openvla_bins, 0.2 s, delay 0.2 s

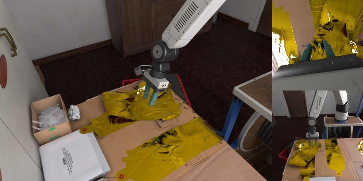R 54 38 852, -24 83 50, -49 -55 68, 40. Camera 688, -7 -75 -65

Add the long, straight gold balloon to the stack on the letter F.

143 152 106 129 128 127 85
